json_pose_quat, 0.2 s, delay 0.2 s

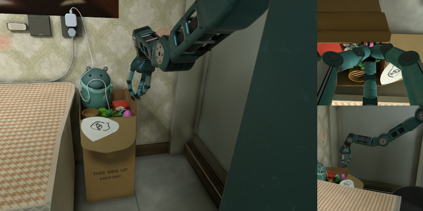R 673 46 542, 0 14 -99, -86 50 7, 10, tips 0 -8 153, 8 5 152, -19 11 158. Camera -235 251 925, 86 -28 -43, -28 -96 7
{"arm": {"position": [0.673, 0.046, 0.542], "rotation": [0.035, -0.498, 0.865, 0.061], "gripper": 0.010, "thumb": [0.000, -0.008, 0.153], "index": [0.008, 0.005, 0.152], "middle": [-0.019, 0.011, 0.158]}}

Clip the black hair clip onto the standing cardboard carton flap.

{"arm": {"position": [0.673, 0.046, 0.527], "rotation": [0.051, -0.496, 0.866, 0.026], "gripper": 0.000, "thumb": [0.000, -0.007, 0.153], "index": [0.006, 0.004, 0.151], "middle": [-0.013, 0.008, 0.156]}}
